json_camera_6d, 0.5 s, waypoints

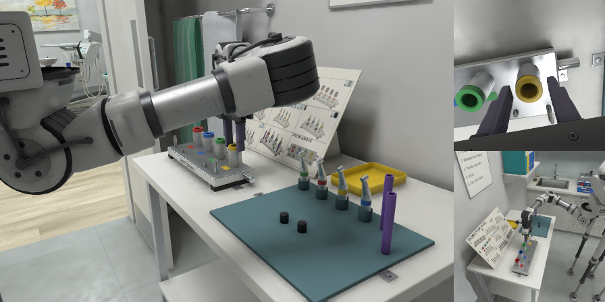R 20 -18 934, 5 95 32, 53 24 -81, 44. Base. Camera 370, -5 -95 -32
{"arm": {"position": [0.020, -0.018, 0.934], "rotation": [0.847, -0.209, 0.489, 0.530, 0.244, -0.812], "gripper": 0.044}, "base": [0.000, 0.000, 0.000]}

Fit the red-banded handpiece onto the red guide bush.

{"arm": {"position": [0.068, -0.045, 0.883], "rotation": [0.858, -0.205, 0.471, 0.511, 0.249, -0.823], "gripper": 0.032}, "base": [0.000, 0.000, 0.000]}
